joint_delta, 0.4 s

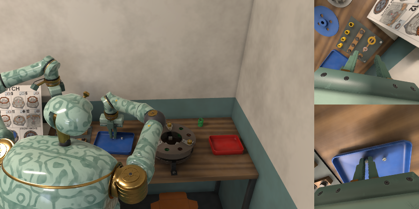R joints 115 3 -101 73 -110 99 26, 569 25 22, 0 0 -100, 21 -98 0, 10. L joints 142 52 -102 103 -110 125 -40, 502 269 200, 1 0 -100, 73 68 0, 44. Torso joints 171. Base. Camera -512 -495 991, 81 22 -55, 27 -96 2

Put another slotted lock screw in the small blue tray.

R501499500498501502498515 B500500500
